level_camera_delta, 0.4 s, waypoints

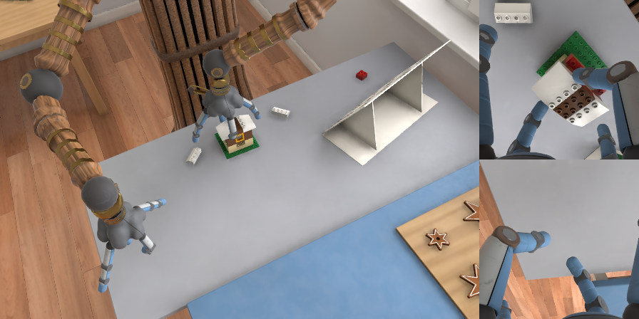R -400 1073 501, 0 100 0, 89 0 -46, 41, tips 0 -31 179, 144 0 159, 0 30 178, -146 0 158. L -147 1084 931, -1 100 0, -39 0 92, 59, tips 0 40 178, 116 0 177, 0 -38 178, -115 0 177. Base. Camera 1197, -8 81 59, 100 9 0

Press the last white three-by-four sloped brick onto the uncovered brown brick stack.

R500500500500500499500i502500498m500500500r500500500 L500499500500500500515t500508500i517500491m500492500r485500492 B500500500
